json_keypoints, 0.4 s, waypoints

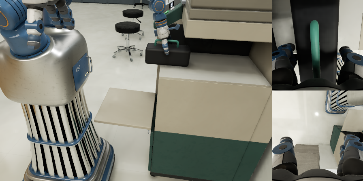R 300 -400 1188, 0 0 -100, 0 100 0, 115, tips 0 -72 116, 15 70 117, -15 70 117. L 576 243 926, 31 0 -95, 0 -100 0, 103, tips 0 63 116, 16 -62 118, -15 -62 118. Camera 565 -841 1330, -12 83 -54, 99 15 1
{"right": {"points": [300.4, -399.9, 1308.1, 300.3, -467.2, 1188.1, 300.3, -332.6, 1188.1], "thumb": [0.0, -71.6, 115.7], "index": [15.3, 70.4, 117.4], "middle": [-15.3, 70.4, 117.4]}, "left": {"points": [538.9, 243.4, 1039.8, 576.1, 182.2, 925.7, 576.3, 304.7, 925.8], "thumb": [0.0, 63.4, 116.4], "index": [15.5, -61.7, 118.1], "middle": [-15.1, -61.7, 117.8]}}

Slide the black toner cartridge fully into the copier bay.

{"right": {"points": [300.5, -400.0, 1308.0, 300.4, -467.3, 1188.0, 300.4, -332.7, 1188.0]}, "left": {"points": [538.8, 243.1, 1037.8, 575.9, 191.6, 923.7, 576.1, 294.6, 923.8], "thumb": [0.0, 51.9, 118.2], "index": [15.5, -53.5, 119.0], "middle": [-15.1, -52.6, 118.6]}}
